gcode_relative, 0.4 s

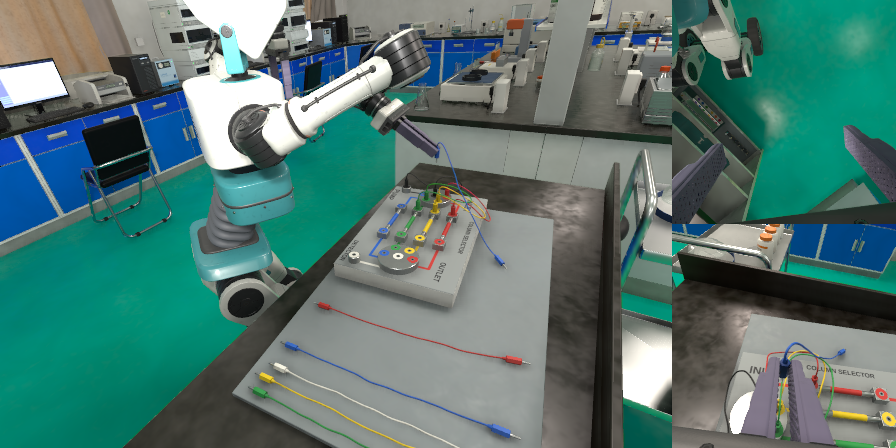R 479 -243 210, 50 -65 -57, -79 -61 0, 11. L 260 320 306, 0 0 -100, 0 100 0, 128. Base. Camera -91 -968 558, 31 79 -52, 91 -41 -8

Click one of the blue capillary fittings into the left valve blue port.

T1 G91 G1 X-5.9 Y38.6 Z-69.9 A0.0 B0.0 C0.0 S0.0
